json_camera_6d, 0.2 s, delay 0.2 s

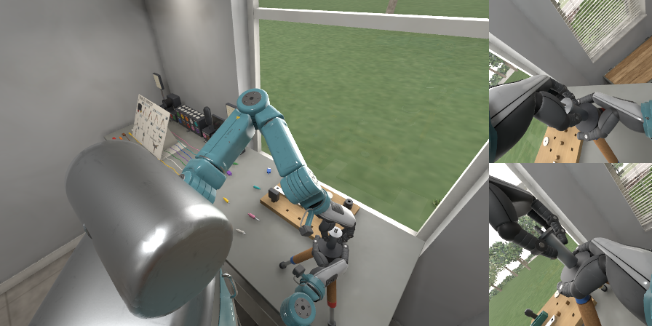R 247 229 680, 9 -58 81, 100 3 -9, 35, tips 15 21 123, 24 74 124, 6 68 124. L 241 201 617, 6 76 64, -100 6 2, 16, tips 16 -32 124, 24 -63 125, 6 -63 125. Base. Camera 863, -6 -76 -65
{"right": {"position": [0.247, 0.229, 0.680], "rotation": [-0.028, -0.813, -0.581, 0.995, 0.032, -0.093], "gripper": 0.035, "thumb": [0.015, 0.021, 0.123], "index": [0.024, 0.074, 0.124], "middle": [0.006, 0.068, 0.124]}, "left": {"position": [0.241, 0.201, 0.617], "rotation": [0.020, 0.644, -0.765, -0.998, 0.061, 0.024], "gripper": 0.016, "thumb": [0.016, -0.032, 0.124], "index": [0.024, -0.063, 0.125], "middle": [0.006, -0.063, 0.125]}, "base": [0.000, 0.000, 0.000]}

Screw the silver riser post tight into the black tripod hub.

{"right": {"position": [0.248, 0.229, 0.680], "rotation": [-0.036, -0.814, -0.580, 0.995, 0.025, -0.097], "gripper": 0.020, "thumb": [0.014, 0.038, 0.120], "index": [0.023, 0.063, 0.123], "middle": [0.006, 0.060, 0.121]}, "left": {"position": [0.240, 0.201, 0.618], "rotation": [-0.665, 0.510, -0.545, -0.744, -0.392, 0.541], "gripper": 0.001, "thumb": [0.016, -0.042, 0.121], "index": [0.023, -0.057, 0.124], "middle": [0.006, -0.058, 0.123]}, "base": [0.000, 0.000, 0.000]}
